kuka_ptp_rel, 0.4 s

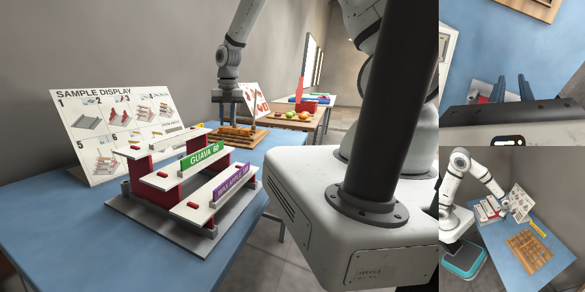R joints -34 27 117 1 36 41, 444 263 945, 0 0 -100, -13 -99 0, 24. Torso joints 535. Base. Camera -280 360 1100, 94 -9 -32, -9 -100 1

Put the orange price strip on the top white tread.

PTP_REL {A1 8.25, A2 8.99, A3 -12.52, A4 0.12, A5 3.70, A6 -30.62}
